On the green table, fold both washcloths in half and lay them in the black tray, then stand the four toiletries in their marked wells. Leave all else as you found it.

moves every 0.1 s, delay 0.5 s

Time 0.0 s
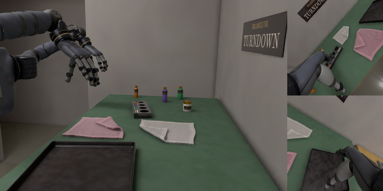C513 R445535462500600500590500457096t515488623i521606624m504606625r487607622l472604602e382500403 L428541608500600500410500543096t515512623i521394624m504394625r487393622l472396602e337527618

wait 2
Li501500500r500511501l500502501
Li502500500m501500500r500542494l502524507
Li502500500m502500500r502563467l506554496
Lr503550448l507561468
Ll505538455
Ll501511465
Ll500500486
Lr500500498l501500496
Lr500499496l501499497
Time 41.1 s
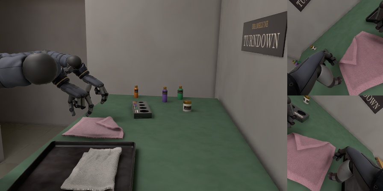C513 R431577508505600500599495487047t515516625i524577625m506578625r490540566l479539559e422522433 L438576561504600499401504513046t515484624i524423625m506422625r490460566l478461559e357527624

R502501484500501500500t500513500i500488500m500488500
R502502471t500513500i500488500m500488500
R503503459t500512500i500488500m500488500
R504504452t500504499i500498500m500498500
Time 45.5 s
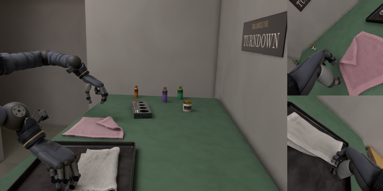C513 R444596404505600499599495487013t515533624i524560625m506561625r490540566l478539560e355533358 L438576561504600499401504513046t515484624i524423625m506422625r490460566l478461559e357528624

R498477499i499500500m500499500e493502500
R495470501i499498500e491503500
R491467501e490503500
R489467501e490502499
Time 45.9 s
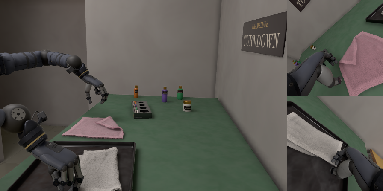C513 R446596401505600499600495493014t515533624i524561626m506562625r490540566l478539560e354533358 L438577561504600499401504513046t515484624i524423625m506422625r490460566l478461559e357528624

R491475501
R494484500
R497492500
hold
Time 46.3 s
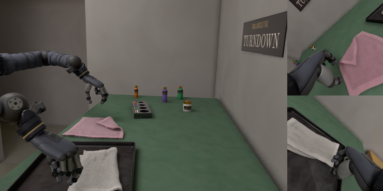C513 R446587401504600499600496493014t515533624i524562626m506562626r490540566l478539560e351534358 L439577561504600499401504513046t515484624i524423625m506422625r490460566l478461559e357528624

hold
hold
hold
R499501508500499500500 L501501499t500491500i500508500m500508500
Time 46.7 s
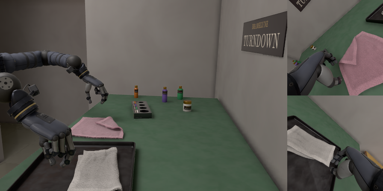C513 R442576401505600499600495493013t515533624i523561626m506561626r490540566l478539560e348535357 L438576561504600499401504513046t515484624i524423625m506422625r490460566l478461559e357528624

R497502517 L502502498t500488500i500512500m500512500
R495503530500498500500 L503504496t500488500i500512500m500512500
R492505542500497500500 L504505494t500490500i500510500m500510500
R491506549500497500500 L504506493t500497499i500502499m500502499
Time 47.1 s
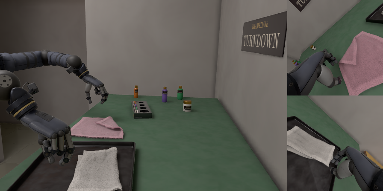C513 R441576401504600499600496493013t515533624i523561626m506561626r490540566l478539560e348535357 L439577561504600499401504513046t515484624i524423625m506422625r490460566l478461559e357528624

R490507551500496500500 L504506493t500499500i500503500m500502500
R490507552500496500500 L505506493m500501500
R490507552500496501500 L505506492500501500500t500495499i499504499m500504499r500500499l501500499
R491507552501496501500e548491519 L504506492t500501500i500501500m501500500r500501500l501500500e505502496
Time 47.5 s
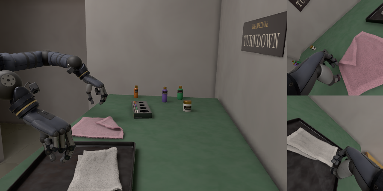C513 R440577408504600500600496495013t515533624i523561626m506561626r490540566l478539560e351534358 L439577560504600499401504513025t515473624i524433625m506433625r490460566l478461559e358528623

R491507552501497500500 L504506493t500496499i500502499m500502499r500500499e507502496
R490506552500497500500 L504506493t500500501i500499501m500500501r500500501e508502495
R489507552500496500500 L504506492t500498500i499500500m500501500r500499500e507502495
R490507552500496500500e549499541 L505506492t501494498i499503499m500503499r500500498l500499498e509502496
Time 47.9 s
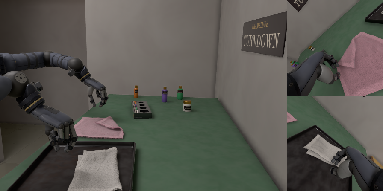C513 R436580429505600500600495501013t515533624i523561626m506561626r490540566l478539560e365532361 L441580557504600499401504513017t515470624i524438625m506437625r490460566l478461559e361529621

R490506552500496500500 L505506492t500500501i501500500m500500501r500500501l500500501
R491505552500496500500 L505504493t500502501i501499501m500499501r500500501l500500501
R490508552500496500500 L504507493
R490507552501497500500 L504506492
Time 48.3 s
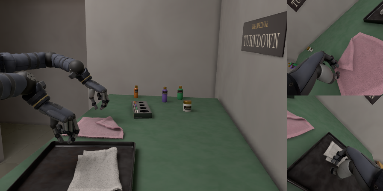C513 R432582452504600500600496506013t515533624i523561626m506561626r490540566l478539560e387528371 L443583553504600499401504514012t515467624i524440625m506439624r490460565l479461559e365530619

R490507552501497500500 L504506492
R490507552500496500500 L504506492
R490506550500496500500 L504506493500501500500
R492508542500497500500 L504507494
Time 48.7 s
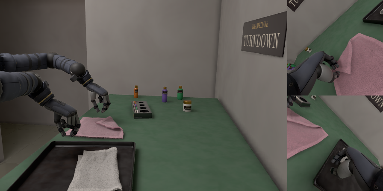C513 R427585474504600500599496512013t515533624i523561626m506561626r490540566l478539560e407528391 L445585550504600499401504514011t515466624i524440625m506440625r490460566l479461560e368531617

R494510533500498500500 L503508495
R496512519501498500500 L501510497
R498513508 L500512499
R500513501 L500513499
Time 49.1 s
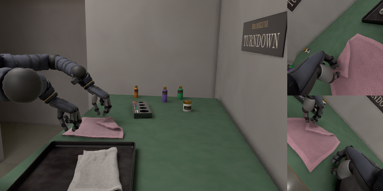C513 R423588497504600501599496517013t515533624i523561626m506561626r490540566l478539560e419531415 L447588547504600499401504514013t515467624i524439626m507439625r490459566l479461560e371532614

R500512500 L500512499
R500509500 L500509500
R499506500 L500506500
hold
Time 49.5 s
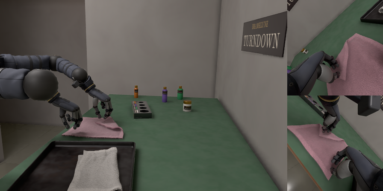C513 R420593511504600501598496520013t515533624i523561626m506561626r490540566l478539560e423534431 L448592545504600499401504515013t515467624i524439626m507439625r490459566l479461560e373534613

Ri501500500
Rm500499499
Rt500500501
hold
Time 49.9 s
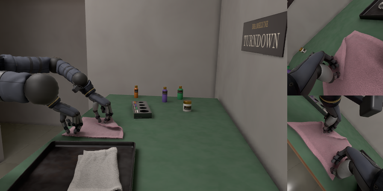C513 R420598512504600501598496521013t515533624i523560626m506561626r490540566l478539560e423537431 L448596545504600499401504515013t515467624i524439626m507439625r490459566l479461560e373537612

Rm500499500 Lm500501500
Ri500500499 L502501501i500500499
Rt501499500 L505502503t499500500
L511502505e503498497
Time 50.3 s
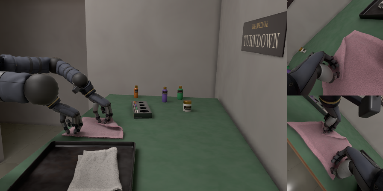C513 R420598512504600501598496521013t515533624i524561626m506561626r490540566l478539560e423537431 L448597544504600499401504515012t515467624i524440626m507439625r490459566l479461560e373537612

L517501507e505496496
Ri500500501 L521501509m499499500
Rt501498501 L523501510i500499501
L524501511m500498500
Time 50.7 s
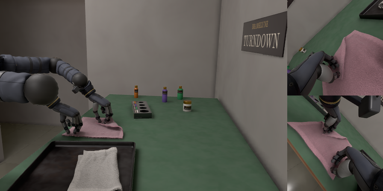C513 R420598512504600502598496521011t515534625i524561625m506561625r490540566l478539560e423537431 L449597545504600499401504515012t515467624i524440625m507440625r490459566l479461560e373537612

L523502510t499497499
Ri499499500 L523501510
L523501510
Rt501497500 L523501510m500498501
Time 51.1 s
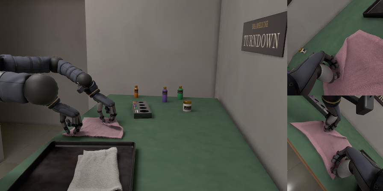C513 R419598512504600502598496521011t515534624i524561625m506560625r490540566l478539560e423537431 L454597547504600499401504515013t515468625i524440625m506441625r490459566l479461560e375536611

L523502510t499498500e508499491
Ri500499499 L523502509e510499489
Rm500501500 L522501509m500500501e508501490
L522501509m500501500e509502489
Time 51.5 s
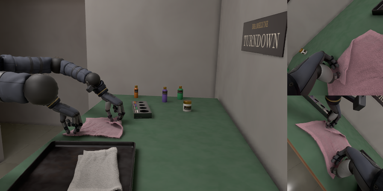C513 R420598512504600502598496521012t515534625i524561626m506560625r490540566l478539560e423537431 L464597551504600499401504515013t515468624i524440625m506440625r490459566l479461560e378537608

Rt502498501 L522501510
L522501510t498497499
Rt502497501 L521500509
R500501500 L519494507t500499500
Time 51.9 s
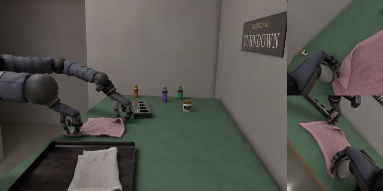C513 R420598512504600502598496521012t515533624i523561626m506560625r490540566l478539560e423537431 L473597555504600499401504515014t515467625i524439625m506438625r490459566l479461560e382537604

R500499500m500501501 L516488506t501501500
R500492500 L512481504
R500485500m500500501 L508476503t501502500
R500483499t499500500m500499499 L504479502
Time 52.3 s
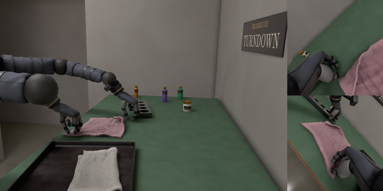C513 R420598512504600502598496521012t515533624i524560625m506561625r490540566l478539560e423537431 L482597559504600499401504515012t514466624i524439626m506439626r490459566l479461560e386538599

R499486499t499502499m500499499 L502485501
R500492500 L501492500
L500497500
hold
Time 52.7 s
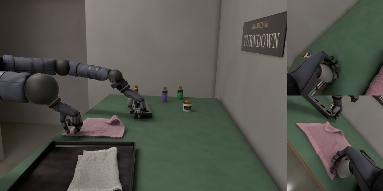C513 R420597512504600501598496521014t516532625i524560625m506561626r490540566l478539560e423536431 L490593562504600499401504515011t514466624i524439626m506439626r490459566l479461560e389537594

Rt499500500
R500499500t499495500i500506500m500506500 Lt500504500i500496500m500496500
R500493500t499486500i500514500m500514500 L500497500t500513500i500487500m500487500
R500486500t500484500i500516500m500516500 L499492500t500516500i500484500m500484500
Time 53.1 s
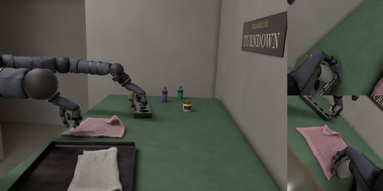C513 R420591512504600501598496521012t516533624i524560625m506560625r490540566l478539560e423533431 L491586562504600499401504515013t515467624i524439626m506439626r490459566l479461560e390535593

R501478500500501500500 L495486500
R502473499500502500500e499492500 L489484500e493487511
R504477498500504500500e499483499 L477486499500499500500
R507486497500506500500e499486501 L466491498
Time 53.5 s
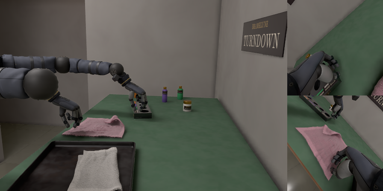C513 R420591512504600501598496521014t515532624i524561625m506562625r490540566l478539560e423533431 L491586563504600499401504515014t515468624i524438626m506438626r490459566l479461560e389535594

R509493497499507500500e500494501 L458495499500499500500
R509497497499508500500e500497503 L454497499
R510498496500508500500e500498501 L453498498
R510498496500508499500 L453498498500499501500
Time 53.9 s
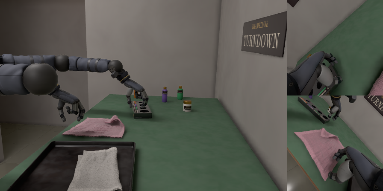C513 R420582512504600501598496519045t515517624i524577625m506577625r490540566l478539560e423529430 L489581562504600499401504515045t515483624i524423626m506423626r490459566l479461560e388531596

R510498496500508499500 L453497498
R509498496500508500500 L453498498500499501500
R509498497500508500500 L456498498
R509498497499507500500e499491504 L459498498500499500500
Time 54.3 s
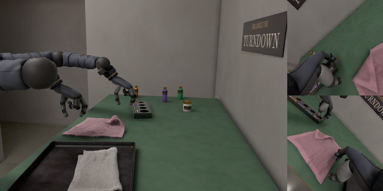C513 R424578510504600500600496509046t515516624i524577625m506578625r490540566l478539560e422525431 L472578562505600500401505513046t515484624i524422626m506422626r490459566l479461560e377528609

R507499498500505500500e499488503 L469499499e481498510
R505498498500503500500e499491500 L480499499
R502499499500502500500e499493502 L491499499
Re500498500
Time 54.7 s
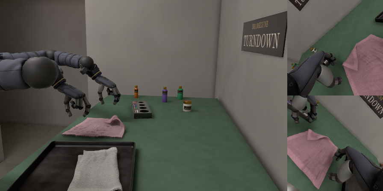C513 R428577509504600500600496497046t515516624i524577625m506578625r490540566l478539560e422524431 L452577561505600500401505512046t515484624i524422626m506422626r490459566l479461560e365527618

R500500500 L500500500
L500500500
hold
hold
